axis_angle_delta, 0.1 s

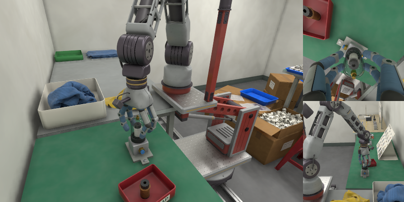R 647 334 96, 0 0 -100, 52 -85 0, 46, tips 19 -31 146, 18 31 146, -18 31 146, -18 -31 146. Camera 798 779 433, -36 -81 -45, -92 40 1

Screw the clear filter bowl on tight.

position: 0.0 0.0 0.0; rotation: 0.00 0.01 1.00 30.4; gripper: 4.6; thumb: 0.0 0.0 0.0; index: 0.0 0.0 0.0; middle: 0.0 0.0 0.0; ring: 0.0 0.0 0.0
